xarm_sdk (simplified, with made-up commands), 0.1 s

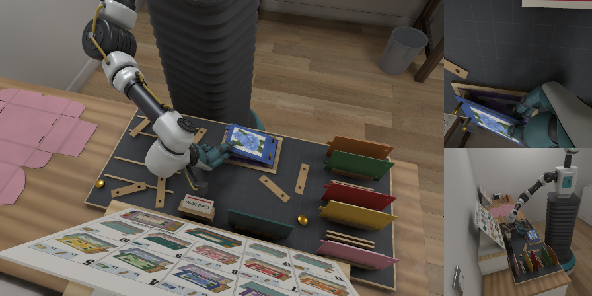R 375 -397 68, 25 96 -11, -10 -9 -99, 1, tips 15 39 125, 23 55 126, 7 54 125, -10 43 55, -22 42 51. Base. Camera 621 -739 725, -34 41 -85, 80 60 -3
arm.set_servo_cartesian([375.1, -397.3, 67.9, -96.5, 4.1, -14.9])
arm.set_gripper_position(7)
arm.move_thumb(15.4, 39.2, 124.9)
arm.move_index(22.9, 55.5, 125.5)
arm.move_middle(7.0, 54.3, 125.3)
arm.move_ring(-10.1, 43.2, 55.5)
arm.move_little(-21.9, 41.7, 50.7)
base.move(0.0, 0.0, 0.0)

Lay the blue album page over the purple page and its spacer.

arm.set_servo_cartesian([376.3, -396.9, 67.5, -98.4, 5.2, -15.1])
arm.set_gripper_position(1)
arm.move_thumb(16.1, 50.0, 121.5)
arm.move_index(22.0, 50.4, 123.7)
arm.move_middle(6.4, 49.3, 123.1)
arm.move_ring(-10.2, 43.5, 55.3)
arm.move_little(-21.5, 41.7, 50.7)
